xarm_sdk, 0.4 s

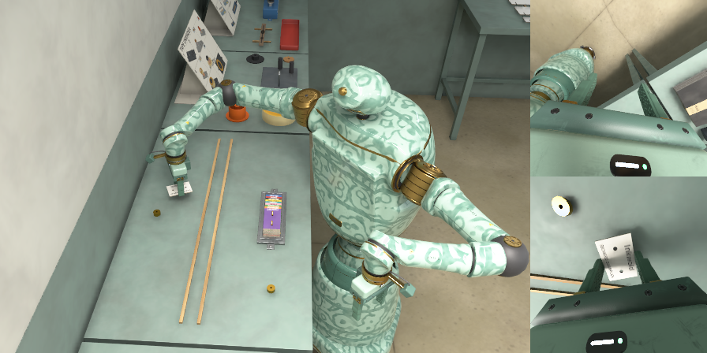R 495 -436 47, 1 -1 -100, -29 -96 0, 54. L 400 369 163, 0 0 -100, 100 0 0, 73. Base. Camera 1103 860 1251, -47 -62 -64, -80 60 1
right.set_servo_cartesian([494.8, -436.3, 47.4, 179.8, -0.5, -16.8])
right.set_gripper_position(416)
left.set_servo_cartesian([399.9, 368.9, 162.6, -179.9, -0.2, 90.0])
left.set_gripper_position(567)
base.move(0.0, 0.0, 0.0)

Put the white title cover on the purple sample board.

right.set_servo_cartesian([447.2, -348.1, 93.0, 179.9, -0.3, 4.6])
right.set_gripper_position(340)
left.set_servo_cartesian([399.9, 369.2, 162.4, -179.9, -0.1, 90.0])
base.move(-0.1, -0.1, 0.0)
